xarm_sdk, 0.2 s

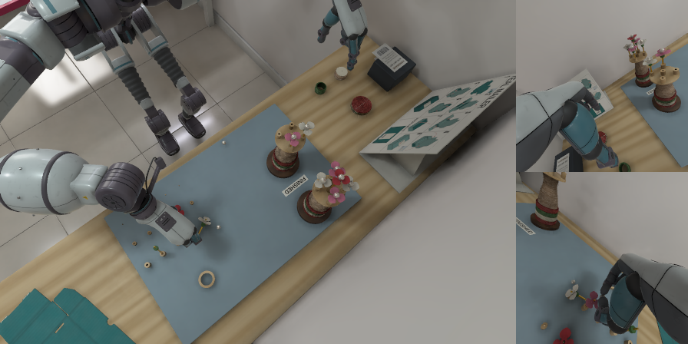R 796 -266 103, 0 0 -100, 98 18 0, 0, tips 24 42 133, 27 69 135, 9 54 84. L 679 361 294, 0 0 -100, -100 0 0, 68, tips 22 2 154, 21 -118 155, 9 -54 92. Base. Camera 1005 -210 949, -25 24 -94, 62 79 4
right.set_servo_cartesian([795.6, -265.9, 103.4, -179.8, 0.0, 100.4])
right.set_gripper_position(0)
right.move_thumb(24.1, 42.1, 133.1)
right.move_index(27.2, 69.3, 135.3)
right.move_middle(8.9, 54.0, 83.8)
left.set_servo_cartesian([678.7, 360.6, 293.5, 179.8, -0.1, -90.0])
left.set_gripper_position(488)
left.move_thumb(21.7, 2.5, 153.6)
left.move_index(21.2, -118.1, 154.8)
left.move_middle(8.5, -54.4, 92.4)
base.move(0.0, 0.0, 0.0)

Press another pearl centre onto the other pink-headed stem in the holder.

right.set_servo_cartesian([787.9, -257.4, 95.4, -179.8, 0.1, 100.4])
right.move_thumb(24.1, 43.5, 132.5)
right.move_index(27.5, 67.0, 134.4)
right.move_middle(8.9, 54.0, 83.7)
left.set_servo_cartesian([678.7, 360.6, 293.3, 179.8, -0.1, -90.0])
left.move_thumb(21.8, 2.3, 153.5)
left.move_index(21.3, -118.5, 154.8)
left.move_middle(8.5, -54.4, 92.6)
base.move(0.2, 0.1, 0.0)
